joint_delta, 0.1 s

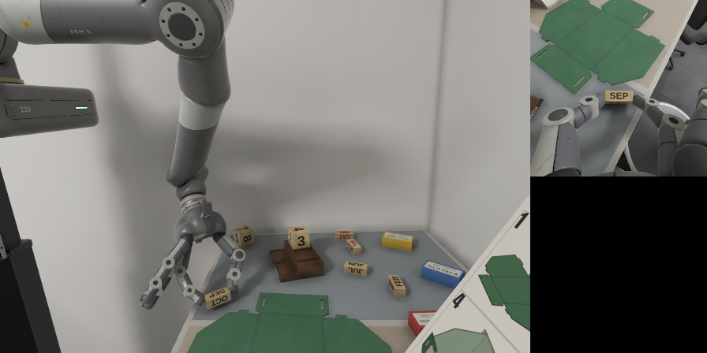R joints 7 89 38 120 97 -108 128, 407 51 34, 33 -59 -73, -86 -51 2, 45, tips 0 -34 176, 30 126 156, 0 34 179, -30 126 156. Torso joints 966. Base. Camera 582 -465 392, -11 96 -24, 99 10 -6

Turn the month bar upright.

R585482537545450541421485t500511497i500500500m500486498r500500500 T498 B500500500
